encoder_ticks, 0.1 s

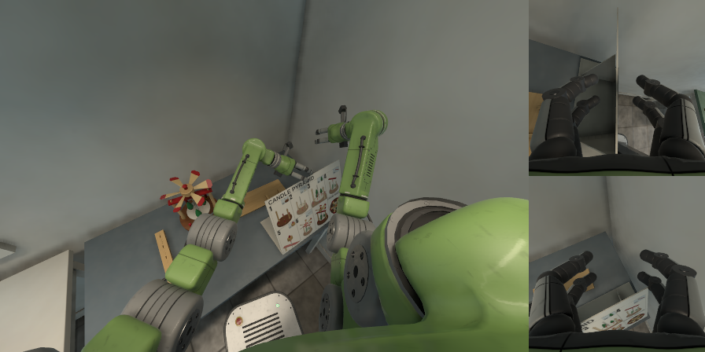R joints 35 -13 86 50 47 -98 99, 593 -464 387, 70 -12 -71, -17 -99 1, 66, tips 19 -41 146, 18 41 146, -18 40 146, -18 -41 146. L joints -35 34 31 35 75 -93 89, 509 -328 286, -16 -78 -61, -84 -22 50, 53, tips 18 35 146, 18 -34 147, -18 -34 147, -18 34 147. Torso joints 817. Base. Camera 107 -27 858, 60 -19 -78, -31 -95 0
2445,1903,3029,2622,2588,929,3175,66,19,-41,146,18,41,146,-18,40,146,-18,-41,146,1647,2439,2397,2442,2906,993,3060,53,18,35,146,18,-34,147,-18,-34,147,-18,34,147,817,0,0,2048

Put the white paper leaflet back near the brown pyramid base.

2445,1903,3029,2622,2588,929,3175,66,19,-41,146,18,41,146,-18,41,146,-18,-41,146,1642,2427,2396,2448,2902,1003,3054,47,18,30,146,18,-28,147,-18,-28,147,-18,28,146,817,0,0,2048
